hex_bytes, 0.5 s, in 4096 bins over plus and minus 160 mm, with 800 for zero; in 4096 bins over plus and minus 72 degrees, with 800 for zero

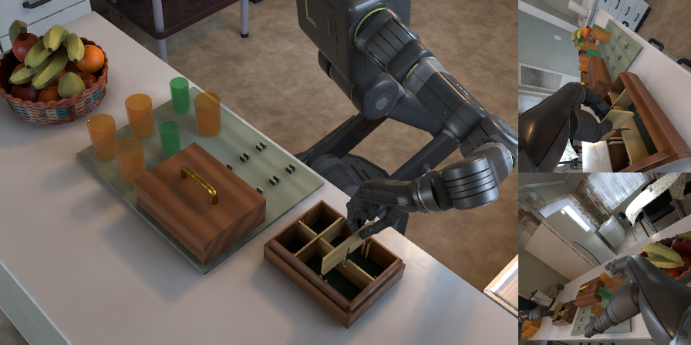R -204 737 1347, 55 19 -81, -83 2 -56, 96, tips 15 -12 123, 21 106 124, 4 106 125, -13 107 122, -28 104 102. L 196 927 724, -40 89 -24, 69 12 -71, 0, tips 14 -40 124, 24 -53 125, 7 -54 125, -10 -43 56, -22 -42 51. Base. Camera 1039, 1 73 68, 100 -2 0

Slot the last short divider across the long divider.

8018018048008008000008008008008008008008008008008008008008008008008A48259268117F37F9FFF800800800800800800800800800800800800800800800800800800
